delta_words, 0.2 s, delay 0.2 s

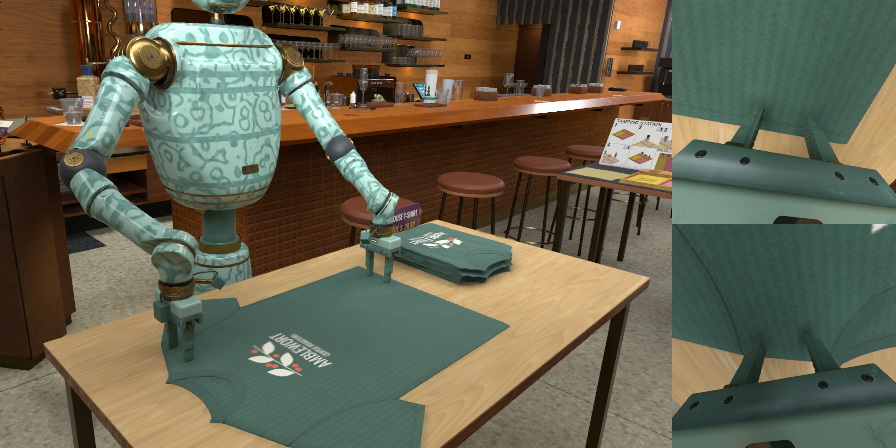R -302 580 974, -1 100 -1, 69 0 -72, 55. L 135 582 1397, 0 100 0, -69 -1 72, 55. Base. Camera 597, 1 30 95, 100 -3 0

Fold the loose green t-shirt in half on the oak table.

R down 6 L down 3 away 1 tipaway 0
